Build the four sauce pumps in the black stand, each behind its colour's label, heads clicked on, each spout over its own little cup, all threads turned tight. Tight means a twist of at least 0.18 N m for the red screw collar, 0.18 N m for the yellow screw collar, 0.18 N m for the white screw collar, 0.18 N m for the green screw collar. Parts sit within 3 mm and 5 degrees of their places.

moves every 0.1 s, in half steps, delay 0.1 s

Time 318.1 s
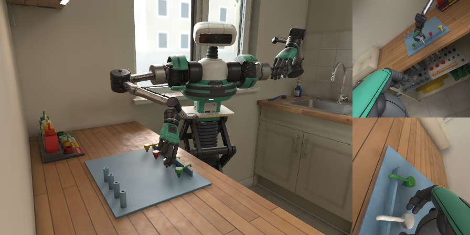C514 R487596464470595495517500401041t515518624i523574625m506575625r490540566l479539560e429528538 L619522536500600500575500566096t515512623i521394624m504394625r487393622l472396602e671517613

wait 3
R500498500500498500500t500506500i500495500m500494500
Rt500511500i500490500m500488500
R500500500500500500500t500512500i500489500m500487500
R498496499500502500500t500509500i500494500m500494500
R487472498t500501499i500501500m500498499
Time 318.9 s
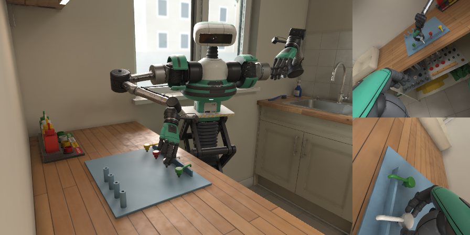C514 R487596464470595495518500402024t515526625i524566625m507565626r490540566l479539560e429528538 L619522537500600500575500566096t515512623i521394624m504394625r487393622l472396602e671517613

R471448499t501514495i499495498m499493496r500501499l500500499
R441440506t502526490i498488496m499486494r500500497l500500497
R417444516t503530489i498485496m499485494l501500497
R405454525t502523492i498488496m500488495r500500497
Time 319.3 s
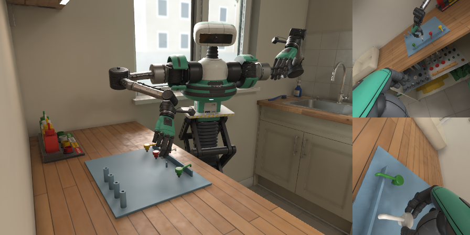C514 R481587464470595495517500401021t515528624i524566625m506564625r490540564l479539559e425525544 L619522536500600500575500566096t515512623i521394624m504394625r487393622l472396602e671517613

R403458531r500500497l501501498
R402462532500502500500l500500498
R402464535r500500497l500500498
R403466538l500500498
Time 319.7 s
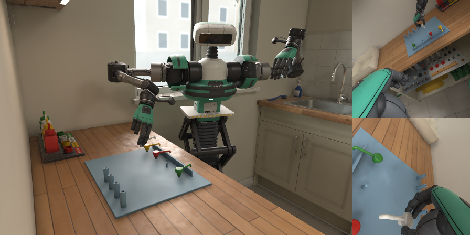C514 R460578470470595495517500401021t515529624i523565625m506564625r490540561l479540556e419519564 L619522537500600500575500566096t515512623i521394624m504394625r487393622l472396602e671517613

R402466540500502500500r500501497l500501498e502484586
R402468540e507490579
R402472540l500501498e510490574
R402472540500502500500r499501499e513492564
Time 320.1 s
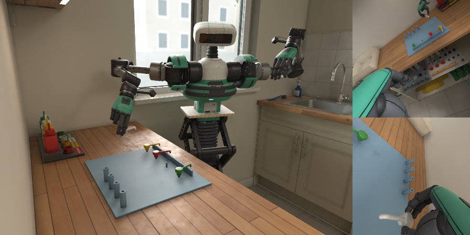C514 R438570478470595495516500401021t515529624i523565625m506564625r491541558l479541553e419515583 L619522537500600500575500566096t515512623i521394624m504394625r487393622l472396602e671517613

R401472541e514496562
R402474542502502501500e514498552
R402474542t502524492i498487496m499488495r500501499l500501499e514498542
R402474542t502526491i498486496m499487494e513500537
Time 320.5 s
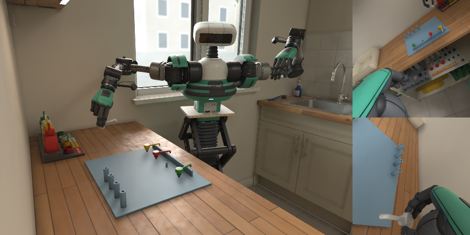C514 R417565487470595495514500401021t515529624i523565625m506564625r490541557l478541552e422514597 L619522537500600500575500566096t515512623i521394624m504394625r487393622l472396602e671517613

R402476542499502502500t502527490m500486494r500501499e510508530
R404478544t503530488i498484495m500485493e508510523
R403478545502502501500t503532487i498483494m500484493r500501500e505510514
R403478545
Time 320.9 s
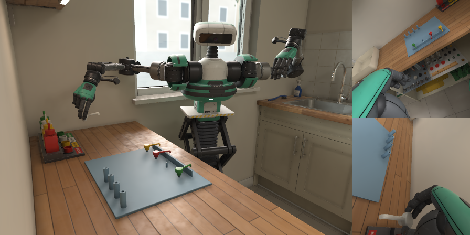C514 R396559496469595495514499401020t515529624i524565625m506563625r490542556l478542551e424516603 L619522536500600500575500566096t515512623i521394624m504394625r487393622l472396602e671517613

R401480544500502500500
R401482544
R403484545502502501500
R403484545
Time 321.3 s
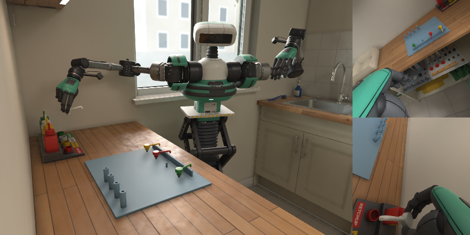C514 R374555505470595495513499401020t515529624i524565625m507563625r490543556l478542551e424518603 L619522537500600500575500566096t515512623i521394624m504394625r487393622l472396602e671517613

R403486545
R404490546499502502500
R407496546
R423508538
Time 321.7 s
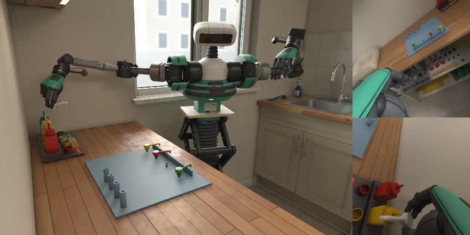C514 R353552515469595496512499401020t514529624i524565625m507563625r490543556l478542551e422519597 L619522537500600500575500566096t515512623i521394624m504394625r487393622l472396602e671517613

R443518528
R469514515
hold
R500498500502502501500
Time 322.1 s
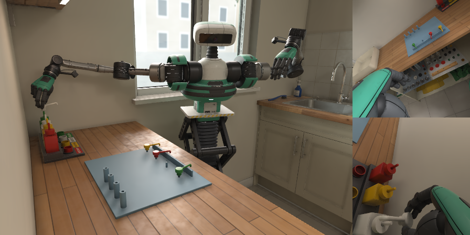C514 R340555521469595495512499401020t514529624i524565625m507563625r490543556l478542551e419520589 L619522536500600500575500566096t515512623i521394624m504394625r487393622l472396602e671517613

hold
hold
R502508504494502508500t505532487i497483494
R506516509487502515500
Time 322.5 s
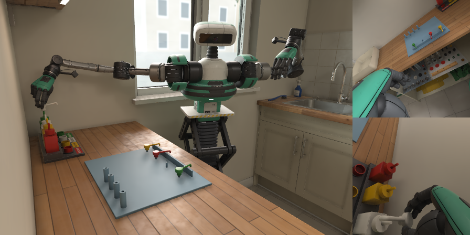C514 R340555521469595496511500401020t514529624i524565625m507563625r490543556l478542551e419520589 L619522537500600500575500566096t515512623i521394624m504394625r487393622l472396602e671517613

R509518514484504518500
R511518513485504517500
R507518508490502510500
R502518501
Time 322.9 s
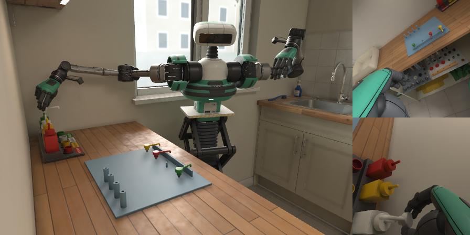C514 R341558523457590488509491401020t515529624i524565625m506563625r490543556l478542551e423526602 L619522537500600500575500566096t515512623i521394624m504394625r487393622l472396602e671517613

R500516497
R498514499
R499508502
hold
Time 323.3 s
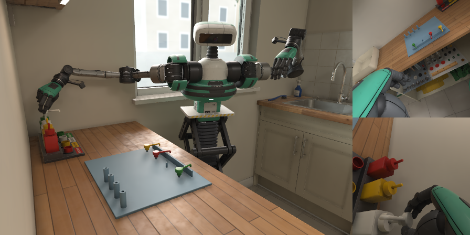C514 R341561523456589486509489401020t515529624i524565625m506563625r490543556l478542551e424528603 L619522536500600500575500566096t515512623i521394624m504394625r487393622l472396602e671517613

hold
hold
R500516500
R499528502
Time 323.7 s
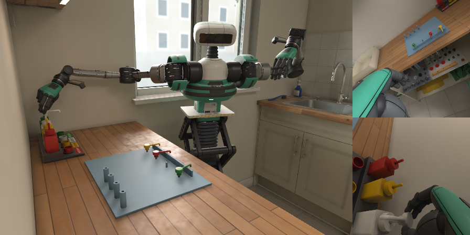C514 R341561523456589486509489401020t515529624i524565625m506563625r490543556l478542551e424528603 L619522537500600500575500566096t515512623i521394624m504394625r487393622l472396602e671517613

R499530502
R499530502
R496524502
R496520502t506532486i498485494m499483492
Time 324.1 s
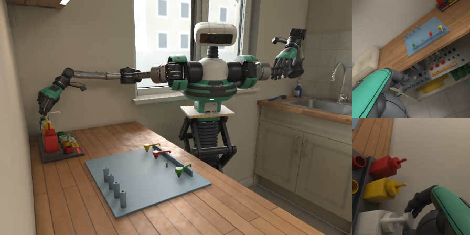C514 R342564523455588485509488401020t512529624i524564625m506564625r490543556l478542551e424530603 L619522537499600500575501566096t515512623i521394624m504394625r487393622l472396602e671517613

R496510502
R496498502
R496492499
R497486500
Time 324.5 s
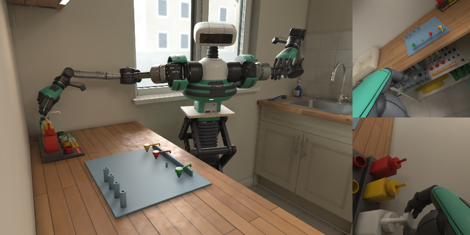C514 R342564523456589486509489401020t512530623i524565625m505564625r490543556l478542551e424529603 L619522537500600500575500566096t515512623i521394624m504394625r487393622l472396602e671517613

R502486501
hold
hold
hold
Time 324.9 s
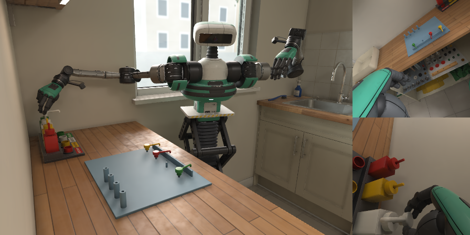C514 R342562523456589486509489401020t513530623i525565625m505564625r490543556l478542551e424528603 L619522537500600500575500566096t515512623i521394624m504394625r487393622l472396602e671517613

R498506499500506500500
R500510500498510499500
hold
R501502498500502500500
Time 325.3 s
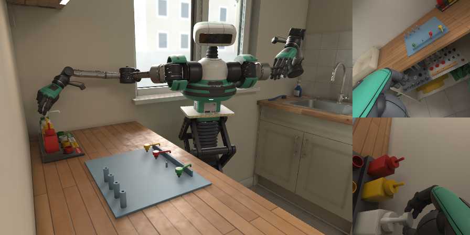C514 R341563523456589487505488401020t513530623i525565625m505564625r490543556l478542551e424528604 L619522536500600500575500566096t515512623i521394624m504394625r487393622l472396602e671517613

R501500498t504531487i497483494
hold
hold
hold
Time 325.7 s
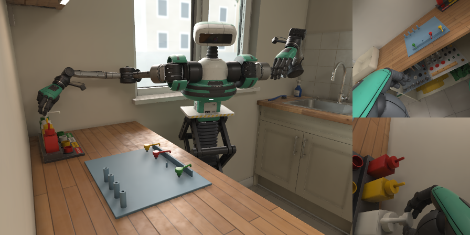C514 R342564523456589488504488401019t513530623i525565625m505564625r490543556l478542551e424528604 L619522537500600500575500566096t515512623i521394624m504394625r487393622l472396602e671517613

Rt503524491i497487496m500487494
R500498500502500501500t501508498i499496499m500495499
Rt500499500i500501500m500501500
R500500500500502500500t500499500
Rt500499500i500502500m500502500
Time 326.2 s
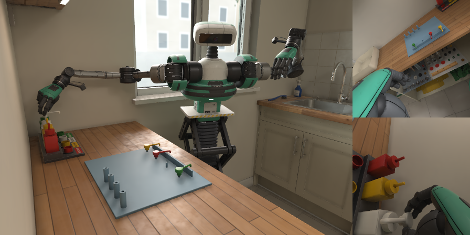C514 R341563523456589488504489401023t513528624i525566625m506565626r490543556l478542551e424528604 L619522537500600500575500566096t515512623i521394624m504394625r487393622l472396602e671517613

R500494500500498500500t500499500i500502500m500502500
R503472490500498500500t500494500i500506500m500506500r500499501l500499501
R510452473t501491500i500509500m500508500r500500503l500500503
R539456454501502498500t502493500i499507500r500499504l500499504
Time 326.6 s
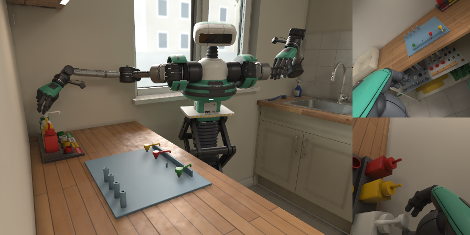C514 R342560522456589488504489401031t512524624i525571625m506570625r490542557l478542551e424527604 L619522537500600500575500566096t515512623i521394624m504394625r487393622l472396602e671517613

R566472440i499502501m501503500r500497504l501498506
R583486437500502497500r500497504
R588494440501502496500i500499500r500498504l500500502
R591498443501502496500r500500502l500500502
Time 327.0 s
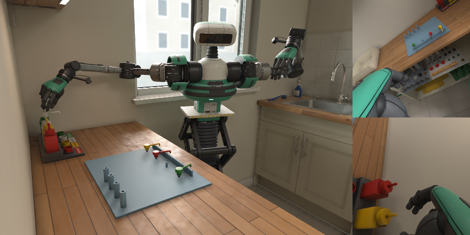C514 R357555509457590489502489401041t514519624i524575626m506574626r490540562l478540558e424521604 L619522536500600500575500566096t515512623i521394624m504394625r487393622l472396602e671517613

R591502443501502496500r500500502
R593504444502502494500
R593506444r500500502
R593506447501500496500r500501501l501499501
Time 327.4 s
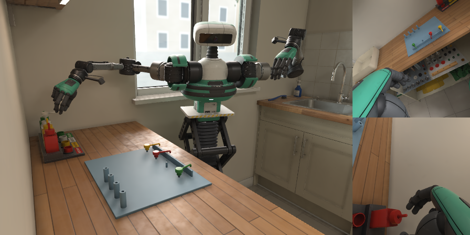C514 R377555497460591492500491400041t514519624i524575625m507574626r490539565l478540559e424515604 L619522537500600500575500566096t515512623i521394624m504394625r487393622l472396602e671517613

R595508448502502494500r500501501
R595510448502502494500e488498466
R593510447502502494500
R594512450502502494500
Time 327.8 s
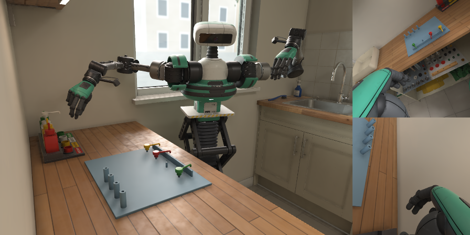C514 R398557486463593493499492400041t514519624i524575625m507574626r490540566l479539560e423512599 L619522537500600500575500566096t515512623i521394624m504394625r487393622l472396602e671517613

R595514451502502494500
R595514451501502496500
R594516452501502496500
R594516452502502494500
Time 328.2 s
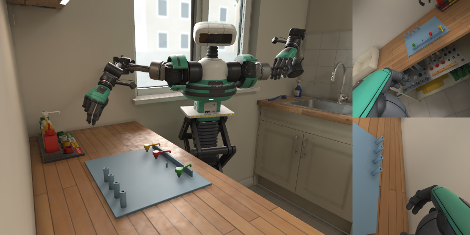C514 R418560476466594495497494400041t514519624i524575625m507574626r490540566l479539560e420513588 L619522537500600500575500566096t515512623i521394624m504394625r487393622l472396602e671517613

R594516452504502495500
R596518454504502495500
R596518454
R596520454501502496500
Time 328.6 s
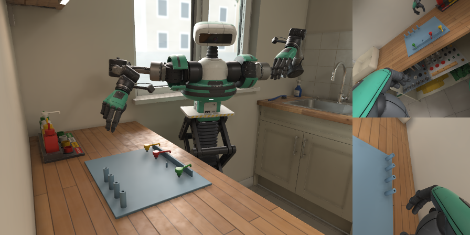C514 R439564466470595498495496400041t514519624i524575625m507574626r490540566l479539560e418515571 L619522537500600500575500566096t515512623i521394624m504394625r487393622l472396602e671517613

R596522454502502494500
R596524456
R595526458502502497500
R596528461501502496500
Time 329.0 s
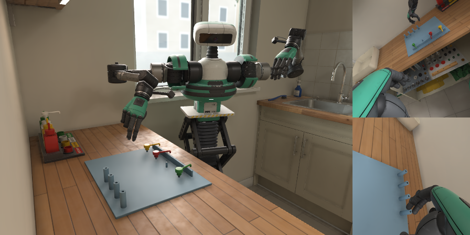C514 R460569457473596499494497400041t514519624i524575625m507574626r490540566l479539560e422521552 L619522537500600500575500566096t515512623i521394624m504394625r487393622l472396602e671517613

R596530461501502496500e543524417
R594532462501500496500e547518423
R593536464501500496500
R591544470502502497500
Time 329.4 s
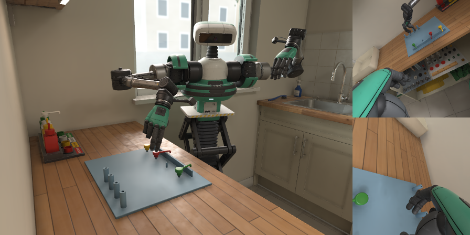C514 R481576448476597501492499400041t514519624i524575625m507574626r490540566l479539560e431526534 L619522537500600500575500566096t515512623i521394624m504394625r487393622l472396602e671517613

R587548477
R568550488
R547546497498500499500
R523528502
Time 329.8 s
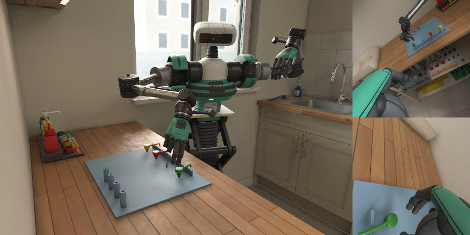C514 R497587444477597503491501400041t514519624i524575625m507574626r490540566l479539560e442532522 L619522536500600500575500566096t515512623i521394624m504394625r487393622l472396602e671517613

hold
hold
hold
R498516499
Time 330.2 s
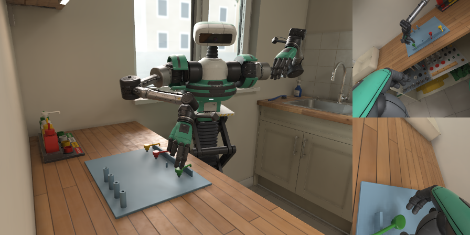C514 R499589445477597502491500400041t514519624i524575625m507574626r490540566l479539560e444534520 L619522537500600500575500566096t515512623i521394624m504394625r487393622l472396602e671517613

R496532499
R497534500501500498500
R499528502
R500516500
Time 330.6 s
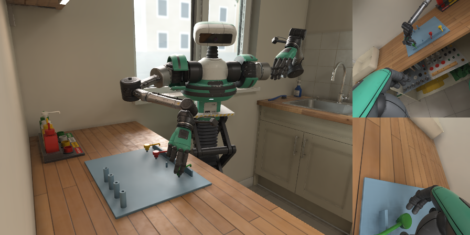C514 R499595444478597503491501400041t514519624i524575625m507574626r490540566l479539560e444536521 L619522536500600500575500566096t515512623i521394624m504394625r487393622l472396602e671517613

hold
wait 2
Rt501505501i500495500m500494500
R500500500500498500500t501510501i500489500m500488500
R500500500500500500500t501511500i500488500m500488500
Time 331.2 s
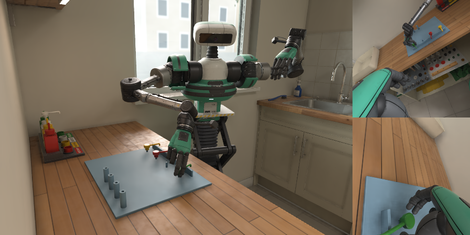C514 R499596444478598503491501400039t514520624i524574625m507573626r490540566l479539560e444537521 L619522537500600500575500566096t515512623i521394624m504394625r487393622l472396602e671517613

R497494500500502500500t500507500i500495500m500494500
R485474497t500501500
R466454492t501514496i499494498m499493497r500500499l500500498
R437448498t502527490i498487496m499487494r500500497l500500497
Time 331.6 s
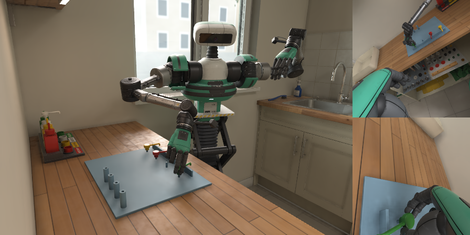C514 R498594444478598503491501400024t515526625i524566626m507564626r490540566l479539560e444536521 L619522536500600500575500566096t515512623i521394624m504394625r487393622l472396602e671517613

R412452508500502500500t503535485i497482494m499483492l501500497
R400460521m499483492r500500497l501500497
R398464532500504500500i497481493m499482491r500500497
R400466538r500500497l500500497
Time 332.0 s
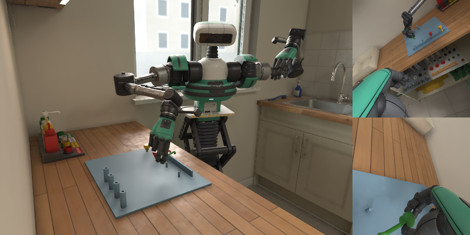C514 R481584445478598502490500401020t515530624i524565625m506563625r490540563l479539557e434530530 L619522536500600500575500566096t515512623i521394624m504394625r487393622l472396602e671517613

R404468544500504500500m500482492r500500497
R405470545t504531487m501484493r500500497l500501498
R404472546503504500500
R405472549503504500500t503529488m500486493r499501498l500501498
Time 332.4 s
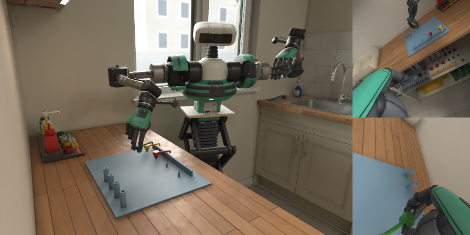C514 R459577454478598502487500401018t515530624i525565625m505562625r491540559l479539554e423523548 L619522537500600500575500566096t515512623i521394624m504394625r487393622l472396602e671517613

R405472552500504500500t503527489i496483494m499486494e478474588
R407474553500504500500t503526490m499487494l500501499
R408474554500504500500t503525491i496484495m499488495r500501499l500501499
R407476556502504501500
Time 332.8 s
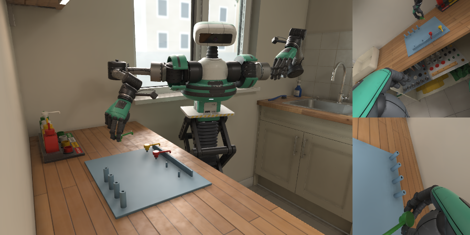C514 R439571465478598503484500401019t515530624i526565625m506562625r490541557l479540552e419517566 L619522537500600500575500566096t515512623i521394624m504394625r487393622l472396602e671517613

R407476556502506501500t503524491r500502499l500501499
R407476556i496484495
R408476559501504498500
R408478559501506498500t502525491e511494563
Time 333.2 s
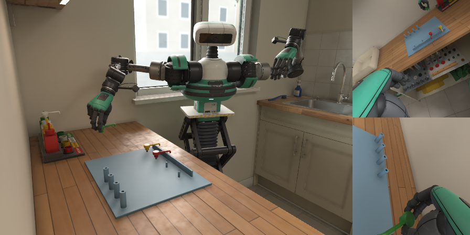C514 R419566477478597505481500402019t515530624i525565626m505562625r490542556l478542551e419512583 L619522537500600500575500566096t515512623i521394624m504394625r487393622l472396602e671517613

R408480559t502527490i497482494m501488494e511500555
R409480560500504500500
R409480560502504501500
R409480560502504501500
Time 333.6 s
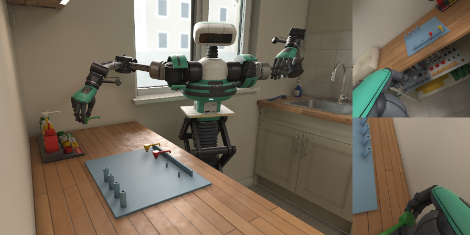C514 R399562490479598505478501402019t516529624i524565626m506562625r490543556l478542551e422511595 L619522537500600500575500566096t515512623i521394624m504394625r487393622l472396602e671517613

R411480561500506500500
R410482563
R410484563500504500500e506514519
R410484563502504501500e501516508
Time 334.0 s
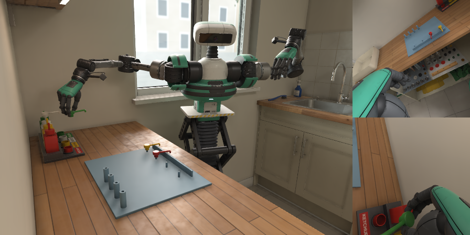C514 R379558503479598506475501403019t515529624i524565626m506562625r490543556l478542551e424511602 L619522537500600500575500566096t515512623i521394624m504394625r487393622l472396602e671517613

R411484564502504501500t502526490m499488495
R412486562502504501500
R412486562499504502500
R411488564499504502500
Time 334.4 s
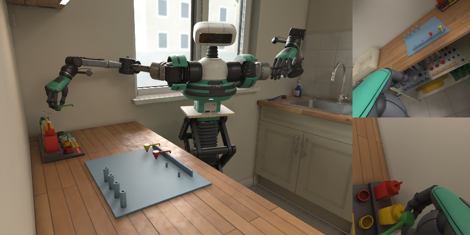C514 R359555517479598507472501404019t515529624i524565626m505562625r490543556l478542551e424514603 L619522537500600500575500566096t515512623i521394624m504394625r487393622l472396602e671517613

R411490564502504501500
R412494562502504501500
R416500560
R429510552502502501500
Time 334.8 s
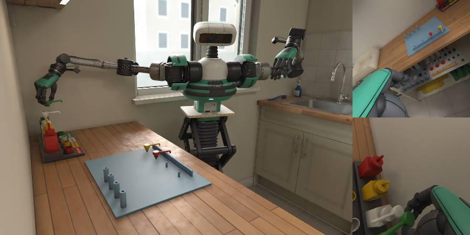C514 R340553530479598508470501405019t515529624i524565626m505562625r490543556l478542551e422517598 L619522537500600500575500566096t515512623i521394624m504394625r487393622l472396602e671517613

R447516538
R473512520
hold
R500498500
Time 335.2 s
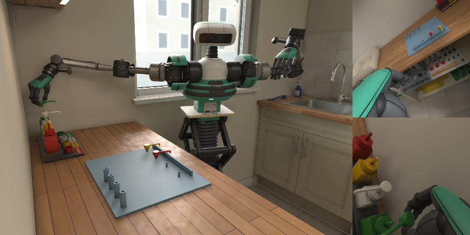C514 R328555539479598508469501405019t515529624i524565626m505562625r490543556l478542551e419518589 L619522536500600500575500566096t515512623i521394624m504394625r487393622l472396602e671517613

hold
hold
R503508502496502502500
R505516506493504502500
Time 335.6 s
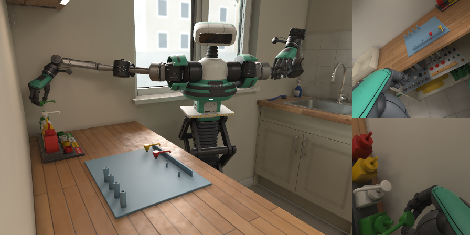C514 R328555539479597508469501405019t515529624i524565626m505562625r490543556l478542551e420518589 L619522537500600500575500566096t515512623i521394624m504394625r487393622l472396602e671517613

R509520509490504503500
R510520507489502502500
R506518505
R502516501
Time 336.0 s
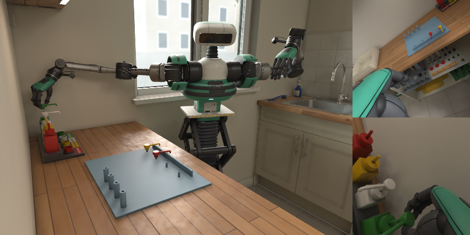C514 R329559540477597503467495406019t515529624i524565626m505562625r490543556l478542551e421522597 L619522537500600500575500566096t515512623i521394624m504394625r487393622l472396602e671517613

R498516499
R500514500
hold
hold
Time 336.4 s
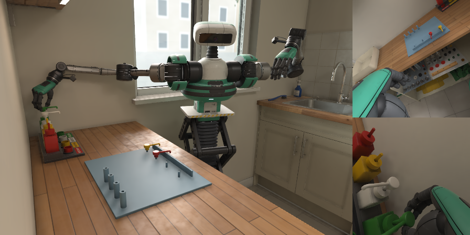C514 R330562540477597502467494406019t515529624i524565626m505562625r490543556l478542551e422523597 L619522536500600500575500566096t515512623i521394624m504394625r487393622l472396602e671517613

hold
Rt503525491i496482493m501488495
R500506500
R500516500
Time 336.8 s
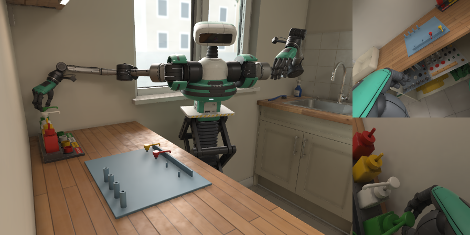C514 R330562540477597501467494406019t514529624i523565625m506562625r490543556l478542551e422524597 L619522537500600500575500566096t515512623i521394624m504394625r487393622l472396602e671517613

R499526502t503528490i498482493
R499528502t504530489i498481494
R499530502t506531488i498481493m500487494
hold
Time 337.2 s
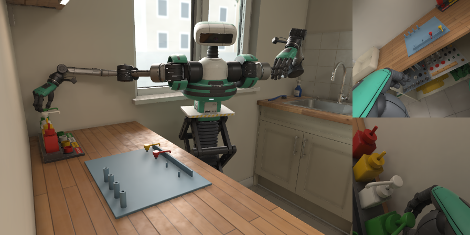C514 R330565540477597501467493406019t512529624i524563625m506562625r490543556l478542551e422525597 L619522537499600500575501566096t515512623i521394624m504394625r487393622l472396602e671517613

Rt507531488i497485495m499485493
R498510503
R498498503
R497490500
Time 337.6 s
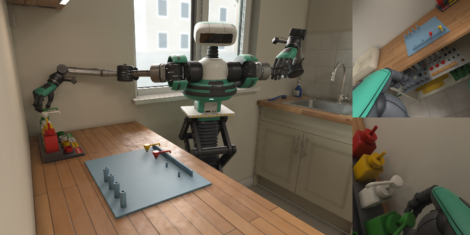C514 R330565540477597501467493406019t512529624i524564625m506562625r490543556l478542551e422525597 L619522537499600500575500566096t515512623i521394624m504394625r487393622l472396602e671517613

R497486500
Rt504524492i498488496m499489496r500501499
R502492501t504521493i498489496m500490496
Ri498489497
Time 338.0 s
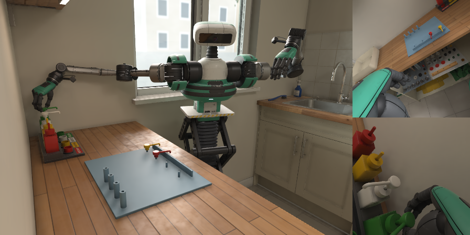C514 R330563540477597502467494406019t512529624i524564625m506562625r490543556l478542551e422524597 L619522537500600500575500566096t515512623i521394624m504394625r487393622l472396602e671517613

Rt503520494
R500500500
R500500500500502500500
R502502501500508500500
